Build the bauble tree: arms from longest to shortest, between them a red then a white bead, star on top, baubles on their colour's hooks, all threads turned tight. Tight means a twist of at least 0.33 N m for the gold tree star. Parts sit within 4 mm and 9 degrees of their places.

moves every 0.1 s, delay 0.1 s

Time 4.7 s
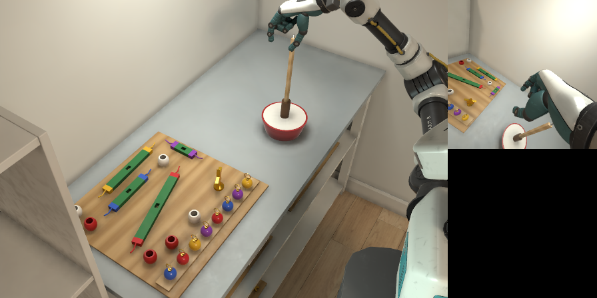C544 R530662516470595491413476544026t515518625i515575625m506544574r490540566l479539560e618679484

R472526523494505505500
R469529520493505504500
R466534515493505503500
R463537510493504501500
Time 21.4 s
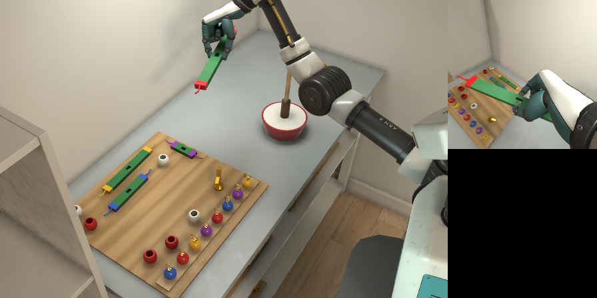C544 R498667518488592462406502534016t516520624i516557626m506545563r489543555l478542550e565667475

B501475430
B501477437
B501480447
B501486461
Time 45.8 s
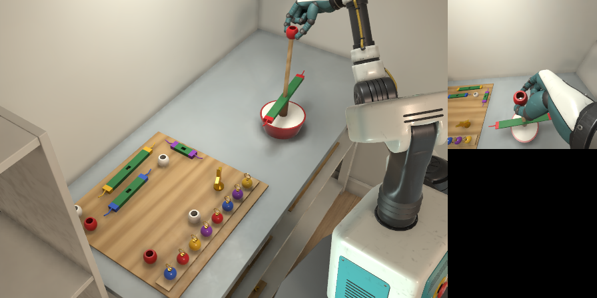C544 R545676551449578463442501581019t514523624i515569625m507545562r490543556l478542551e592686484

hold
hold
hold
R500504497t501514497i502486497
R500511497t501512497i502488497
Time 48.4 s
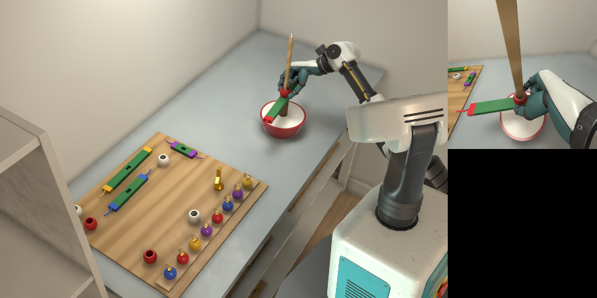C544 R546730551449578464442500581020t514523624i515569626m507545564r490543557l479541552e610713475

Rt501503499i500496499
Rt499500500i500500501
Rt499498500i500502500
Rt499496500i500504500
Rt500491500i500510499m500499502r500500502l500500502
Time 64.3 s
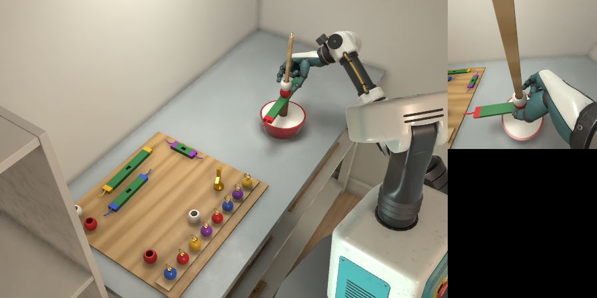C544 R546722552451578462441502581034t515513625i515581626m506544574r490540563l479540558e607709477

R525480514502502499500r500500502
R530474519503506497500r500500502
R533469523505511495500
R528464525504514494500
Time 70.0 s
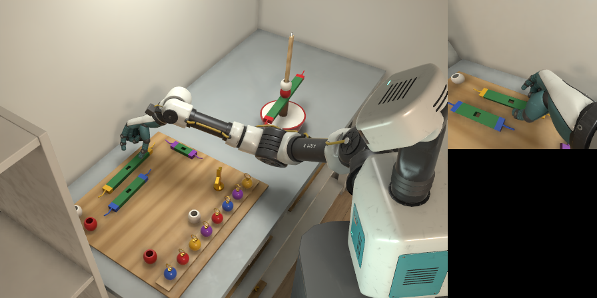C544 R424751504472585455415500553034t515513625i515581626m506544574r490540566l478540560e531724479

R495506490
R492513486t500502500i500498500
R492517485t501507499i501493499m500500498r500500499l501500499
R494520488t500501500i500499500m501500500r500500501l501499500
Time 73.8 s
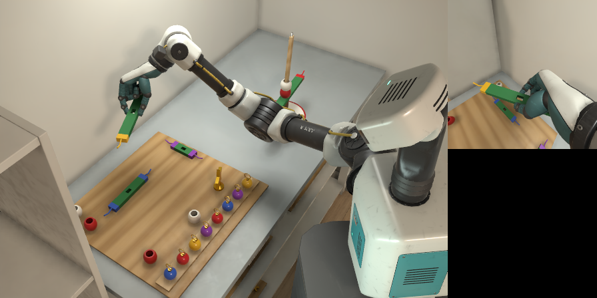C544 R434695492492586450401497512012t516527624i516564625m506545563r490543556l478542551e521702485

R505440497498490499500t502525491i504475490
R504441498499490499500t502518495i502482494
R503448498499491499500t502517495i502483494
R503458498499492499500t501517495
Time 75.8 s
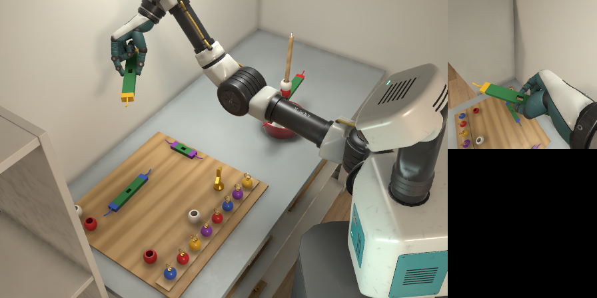C544 R436668492504585447400501494013t516527624i515564625m506545562r490544556l478542551e507673476

B490499466
R505497500500500501500 B486499453
B483499441
B481498433
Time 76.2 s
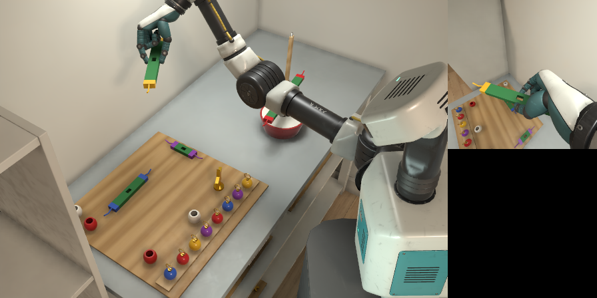C544 R457667510497585447400500506013t516527624i515564625m506545562r490544556l478542551e526673486

B479498427
B477499423
B477499422
B478499424
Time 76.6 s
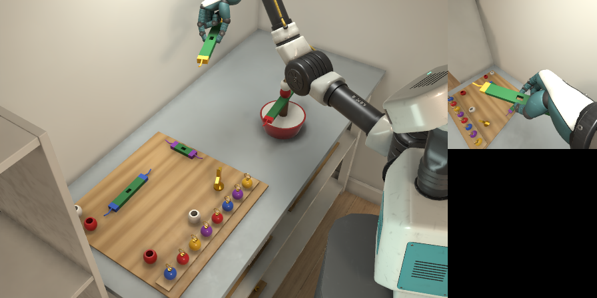C544 R498667535485585449404500528013t516527624i515564625m506545562r490544556l478542551e559673497

B479498428
B481498436
B485499447
B488499459
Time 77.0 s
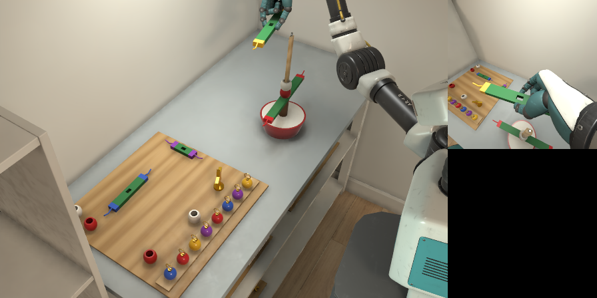C544 R537667550476585453411500546013t516527624i515564625m506545562r490544556l478542551e589673500

B492499472
B496500485
hold
hold
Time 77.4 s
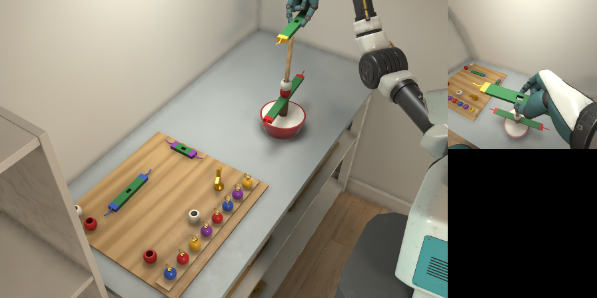C544 R548667552473585454414500550013t516527624i515564625m506545562r490544556l478542551e598673500

hold
hold
hold
hold
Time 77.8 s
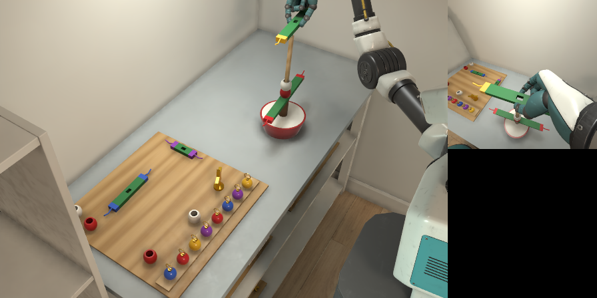C544 R547667552473585454414500550013t516527624i515564625m506545562r490544556l478542551e598673500

hold
hold
R497504497
R495510497
R495515497501499501500
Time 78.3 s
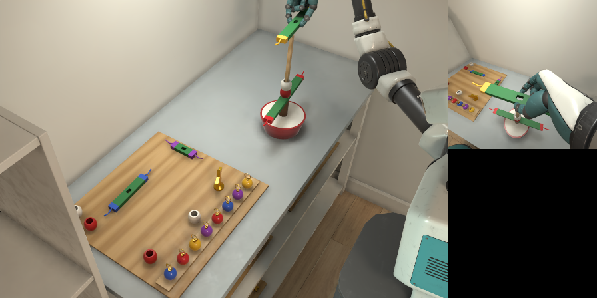C544 R547669552474585454414500550013t516527624i515564625m506545562r490544556l478542551e598675500

R497514497
R499511497
R500507497
R500504497
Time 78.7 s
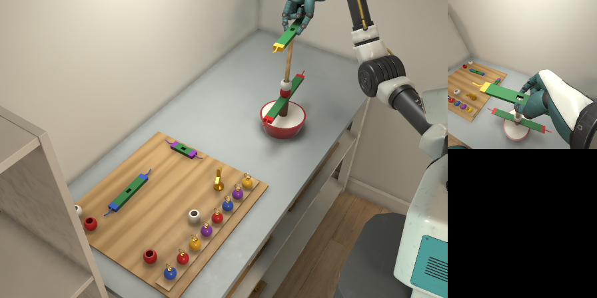C544 R545675552473585455413499550013t516527624i515564625m506545562r490544556l478542551e599681500

R500504498
R501503498
R501503498
hold
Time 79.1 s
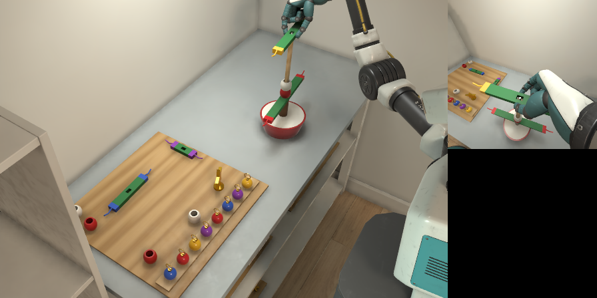C544 R545677551473585455413499550013t516527624i515564625m506545562r490544556l478542551e600683500

hold
hold
R501504498t502514496i502485495
R501512498500500499500t501511498i501488497
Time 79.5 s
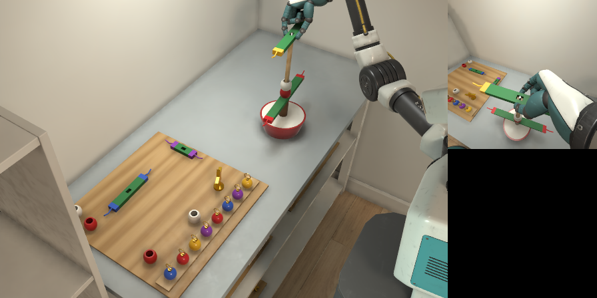C544 R545677551473585455413499549013t516527624i515564625m506545562r490544556l478542551e601684500

R501522498t501509498i501490497
R501528498t501508499i501492498
R501532498t501506499i501493498m500500501r500499501
R501533498i501494499m500500502r500499502l500500501
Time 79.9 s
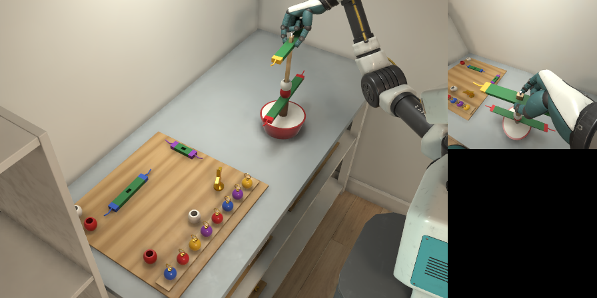C544 R545687552474585455413500549014t516526625i515565625m506545562r490543556l478542551e605692500

R501534498t501505499m500499503r500499502l501499502
R501534498t500505499m500499503r500499502l501499502
R501533498t500504499m500499503r500499502l501499502
R501533498
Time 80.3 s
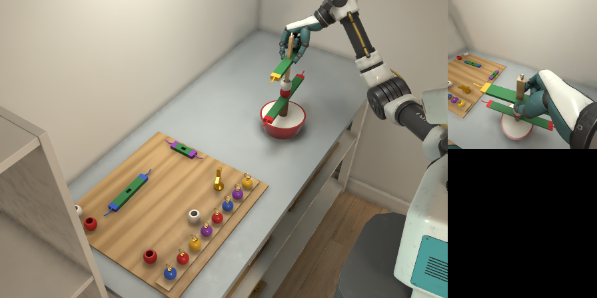C544 R545701552474585455413500549013t516526625i515565626m507544566r490542558l479541553e611701499

R500531498m500500502r500500501l500500501
R501527498r500500501l500500501
R502519497
R502512497
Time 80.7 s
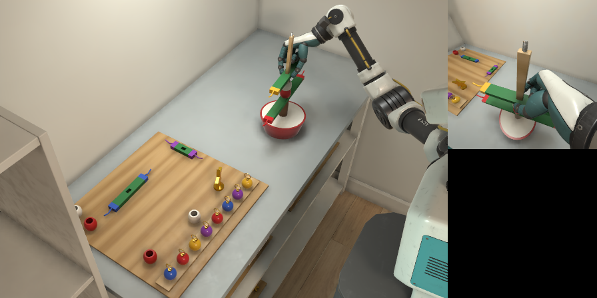C544 R545714551474585455413500549013t516526625i515565626m507544568r490542560l478540554e615707498

R502505498500501500500
hold
Rt501505499
Ri501492498m500500499r500500499l501500499
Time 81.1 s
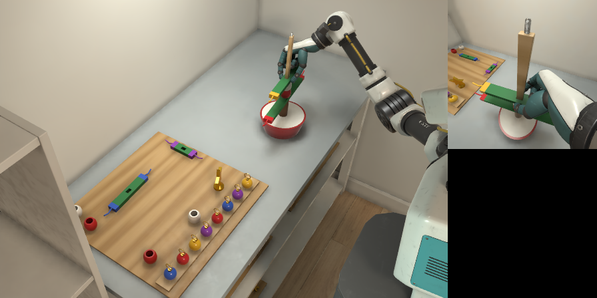C544 R546716551473585455413499550013t516527624i515566626m507544567r490542560l479540554e616708498

Rt500506499i501491498m500501498
Rt500503500i500495499m500500499
Rt500499500i499500500m500500501r500500501l500500501
Rt500497500i500502500r500500501
Rt500495500i500504500
Rt500490500i501511499m500500502r500500502l500500501
Rt499490500i500515499r500499503l500499502
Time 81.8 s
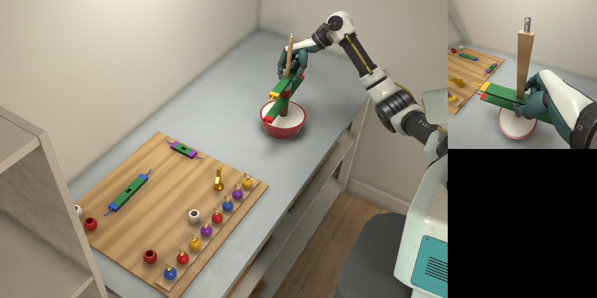C544 R546717551474585455413500550018t516523625i515569626m507544568r490542560l478540555e616708498

Rt499492500i500510499m500500505r500498503l501499503
Ri500503500r500499503
Rm500500504
Rr500500502l500500502
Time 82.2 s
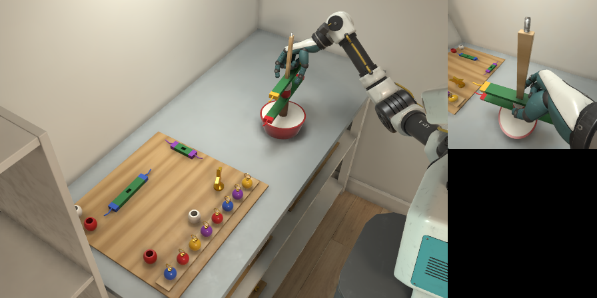C544 R546716551474585455413500550033t515514625i515580625m507544573r490540564l479539558e616708498

hold
hold
R502495500
R504491505
R507486511
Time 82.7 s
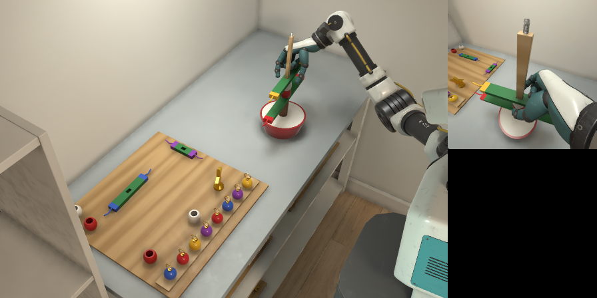C544 R546715552473585455414500550033t515514625i515580626m507544574r490540566l478539559e616707498

R510481516500501499500
R507477517501504498500
R501476517502507496500
R490474516506509496500
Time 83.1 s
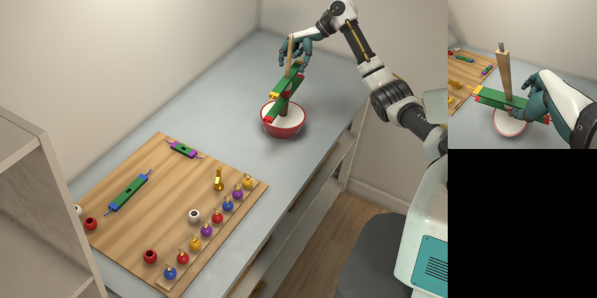C544 R549708560473586457416501554033t515514625i515580626m507544574r490540566l478539559e609698500

R479468517510508498500
R473465516514506500500
R473468513514503502500
R477475509513500503500
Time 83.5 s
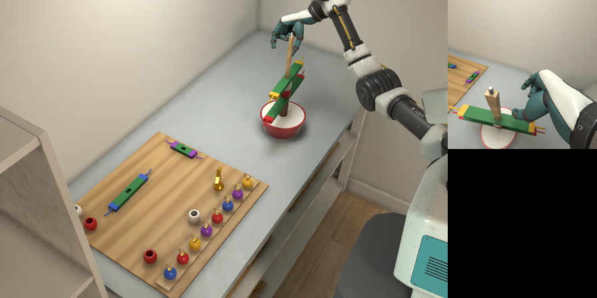C544 R539696567471592472421493561033t515514625i515580626m507544574r490540566l478539559e597688499

R484484505509499503500
R491491501506500502500
R497495499
R500497498501500500500
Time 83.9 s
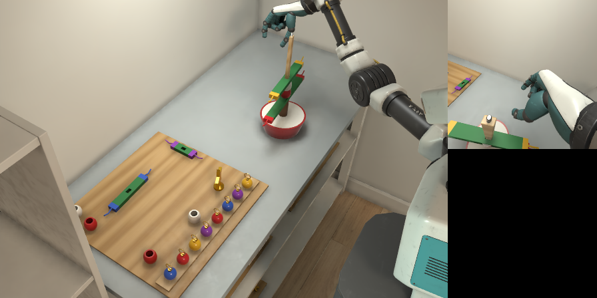C544 R535692570469593481421486559033t515514625i515580626m507544574r490540566l478539559e593686498

hold
hold
hold
B501506506
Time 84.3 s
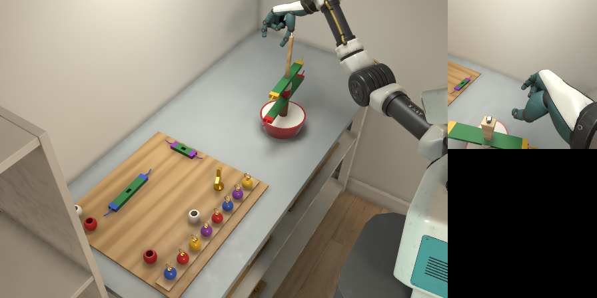C544 R535692570469593481421486559033t515514625i515580626m507544574r490540566l478539559e593685498

B504518515
B507531527
B509542537
B510552546
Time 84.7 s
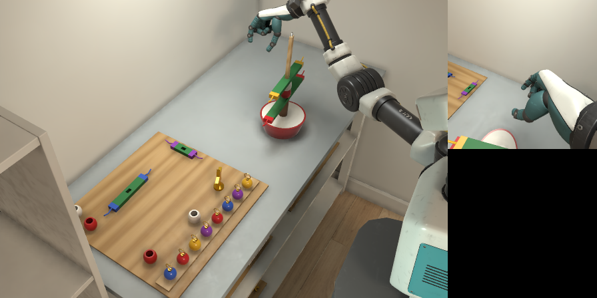C544 R513692556470593478417486553033t515514625i515580626m507544574r490540566l478539559e576685488

B511560552
B511564555
B511565557
B511564557
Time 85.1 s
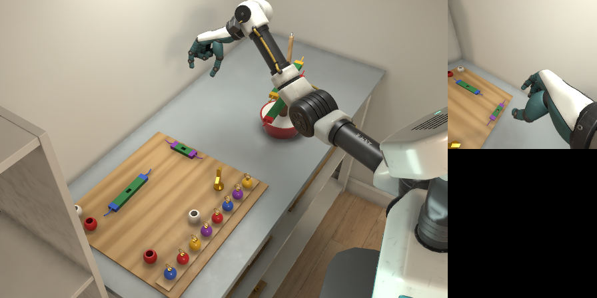C544 R469692518474593474409486540033t515514625i515580626m507544574r490540566l478539559e543685462

B510560553
B510554548
B508545540
B507535531
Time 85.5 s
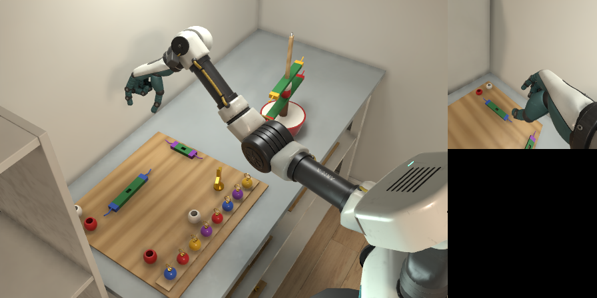C544 R435692480478593471405486526033t515514625i515580626m507544574r490540566l478539559e516685435

B504522519
B502509508
hold
hold
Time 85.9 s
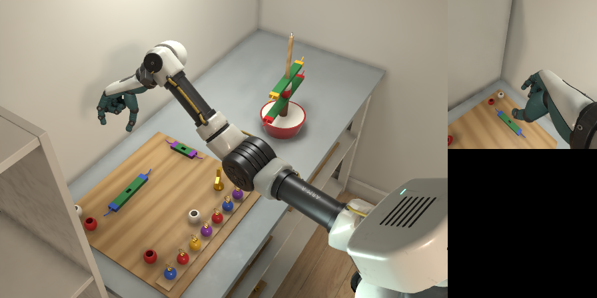C544 R428692470479593470404486523033t515514625i515580626m507544574r490540566l478539559e510685427

hold
hold
hold
hold
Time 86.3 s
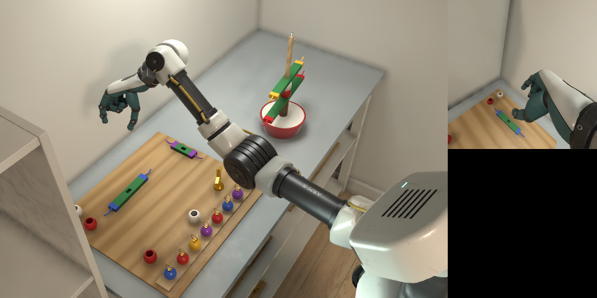C544 R427692470479593470404486523033t515514625i515580626m507544574r490540566l478539559e510685427

hold
hold
R504504493499500499500
R507511487499500498500
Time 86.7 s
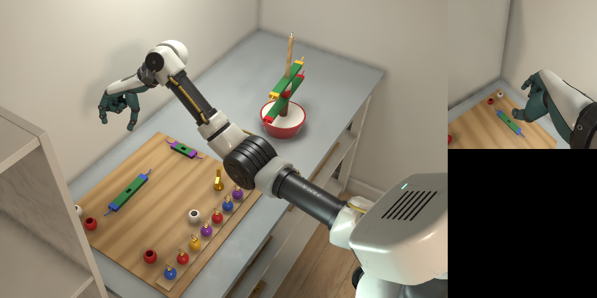C544 R428693470479593469404486523033t515514625i515580626m507544574r490540566l478539559e510686427

R512523479497499498500
R516531474494499498500
R519538469492498498500
R520541466491498498500
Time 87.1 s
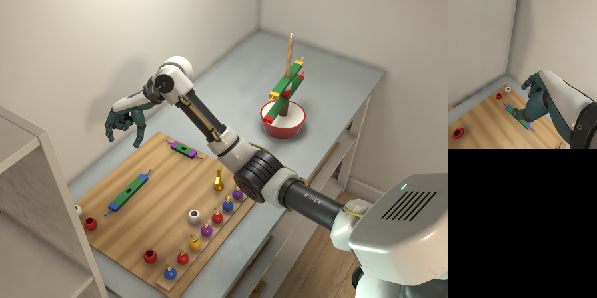C544 R433705460482591463403491523033t515514625i515580626m507544574r490540566l478539559e519704430

R520543464490497499500
R519543463490497499500
R517543463491497499500
R516544463491497498500
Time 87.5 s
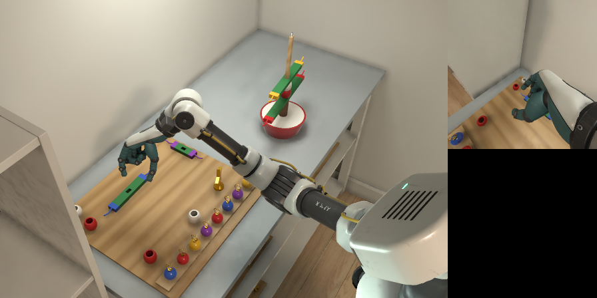C544 R441722446486587452402495520033t515514625i515580626m507544574r490540566l478539559e536718433

R516544464491497498500
R515543464491497499500
R512541467492497500500
R509537471494498500500
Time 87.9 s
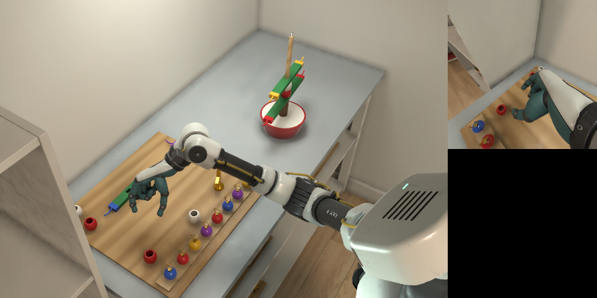C544 R446740431489581442401499517033t515514625i515580626m507544574r490540566l478539559e549727431

R505529479
R502519486499499499500
R500509493
R500502497500500500500
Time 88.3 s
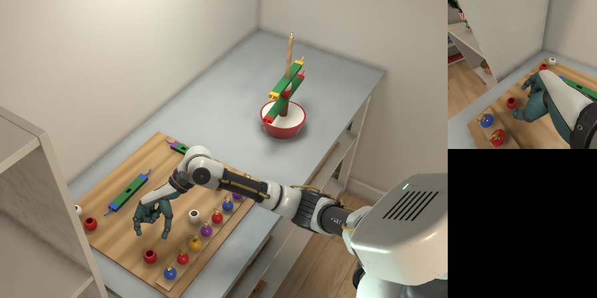C544 R447749425491579439401500515033t515514625i515580626m507544574r490540566l478539559e551732428

hold
hold
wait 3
R500497500
hold
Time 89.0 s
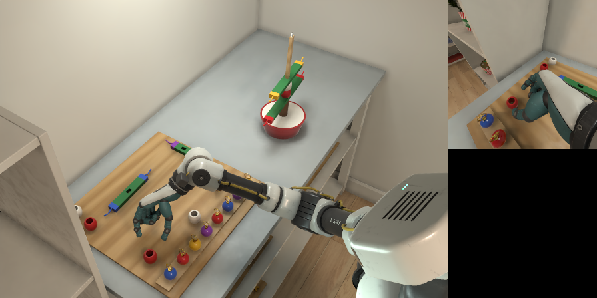C544 R447749425490579439401500516033t515514625i515580626m507544574r490540566l478539559e551732428

R500498500
hold
hold
hold
R500501493
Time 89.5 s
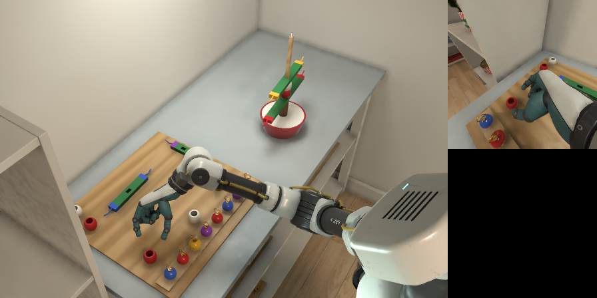C544 R447749426490579439401500516033t515514625i515580626m507544574r490540566l478539559e551732428

R499506487
R498513481
R497518480
R498521484
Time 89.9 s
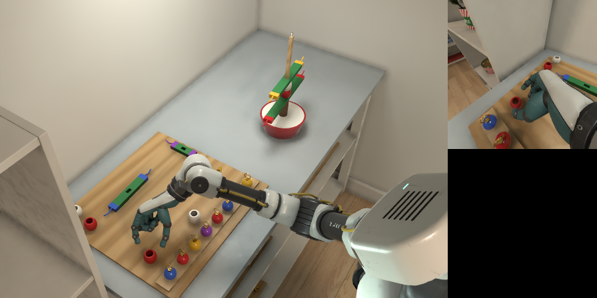C544 R446754420490579439401500516033t515514625i515580626m507544574r490540566l478539559e550736423

R499521491
R501517497
R501513499
R501506499
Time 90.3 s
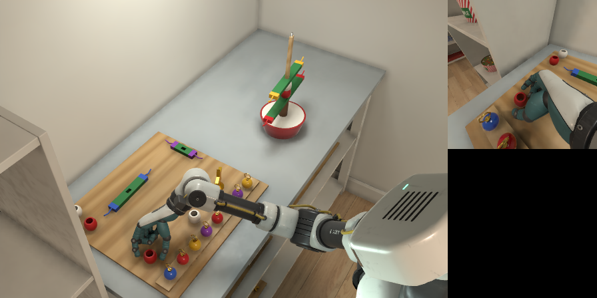C544 R446762418490579439401500515033t515514625i515580626m507544574r490540566l478539559e550740419

hold
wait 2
Rt500505500i500495500
hold
Rt500505500i500495500
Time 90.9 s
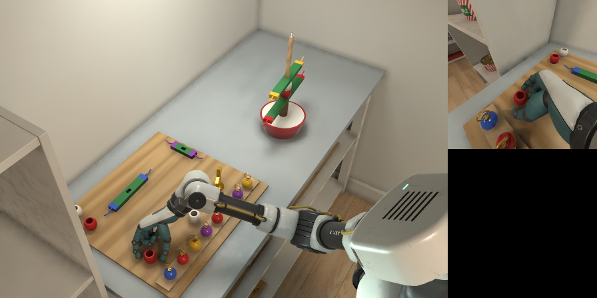C544 R446763418490579439401500516030t515516625i515578626m507544574r490540566l478539559e550740419

Rt500504500i500495500
Rt500504500i500495500
Rt500504500i500495500
Rt500505500i500494500
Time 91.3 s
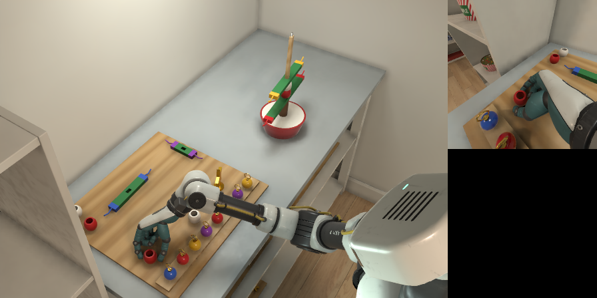C544 R446763418490579439401500516022t515521625i515572626m507544574r490540566l478539559e550740419

Rt500505500i500494500
Rt500506499i500494499
Rt501512497i502488497m500500497r500500497l501501498
Rt501518495i502483494
Ri502483495m500500497r500500497l501500497
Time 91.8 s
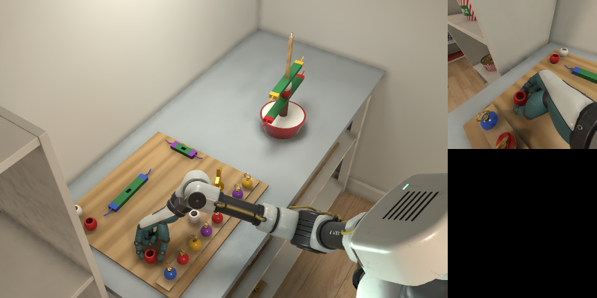C544 R446763418490579439401500516019t515523625i515569626m507544572r490540564l479539558e550740419

R501494499t501519495i502482495m500500497r500500497l500500498
R501487499m500500497l500500498
R500475501m500500497r500500497l500500498
R500464502i503481495m500500497r500500497l501501498
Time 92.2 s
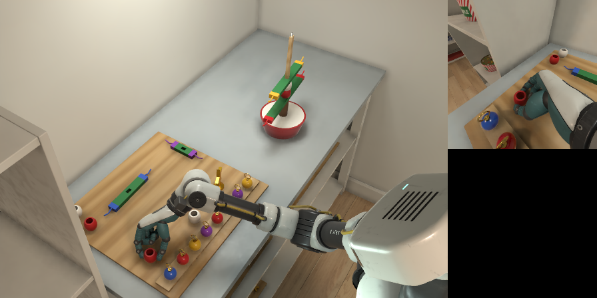C544 R446760418490579439401500516018t515524624i515569625m507544569r490540561l479540556e550739420

R499455508500501500500
R497449514500502501500m500500497r500501497l500501498
R495447520500503501500
R494446523500504501500
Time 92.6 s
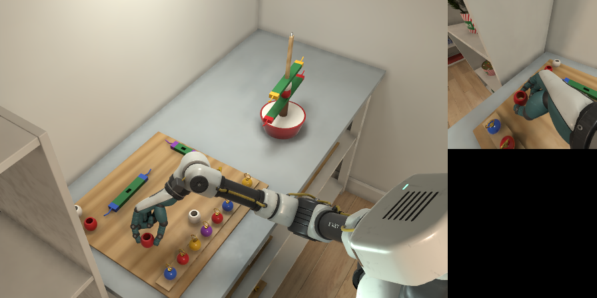C544 R445743422489579440402499518018t515523624i515569625m507544565r490540558l479541553e547731428

R494446524500504501500m500501498r500501499l500501498
R494447523500503501500
R494446523500503501500
R494446523501503500500r499502499
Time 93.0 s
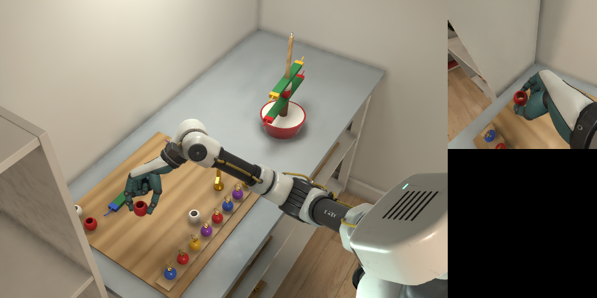C544 R442722432485578440403498522018t515523624i515569625m507545563r490541557l478542551e540721433

R494447522501503500500
R493447522501503500500
R493446522500503500500
R493446522500503500500
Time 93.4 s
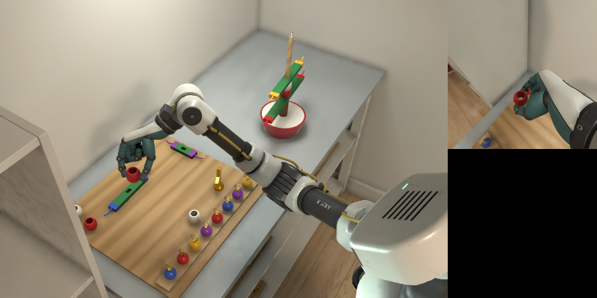C544 R439701442482579441404498526018t515523624i515569625m507545563r490543556l478542551e528709434

R494446521501503500500
R494446520501503500500
R496447517501503499500
R497447515500503499500
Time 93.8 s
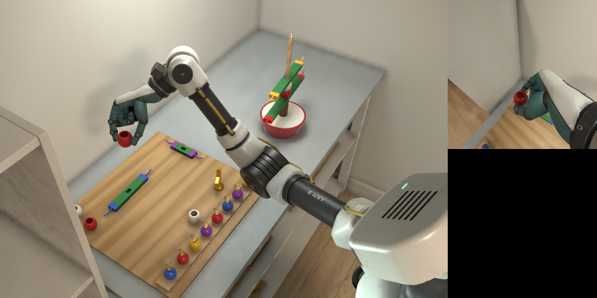C544 R436681451480579442405498530018t515523624i515569625m507545563r490543556l478542551e515691431

R499454510500503499500
R500464506500503500500
R502480503500503500500
R501496501
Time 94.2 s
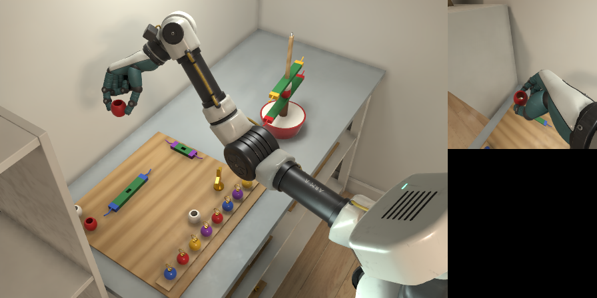C544 R435665455479579442406500534018t515523624i515569625m507545563r490543556l478542551e510676427

R501505499
hold
hold
hold
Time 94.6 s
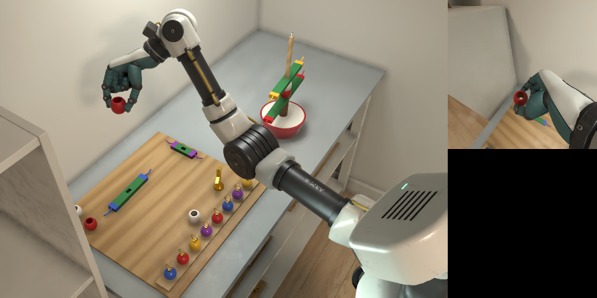C544 R435666456478579442406500535018t515523624i515569625m507545563r490543556l478542551e510678428

R502498498
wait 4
R502498498
hold
hold
hold
B500498497
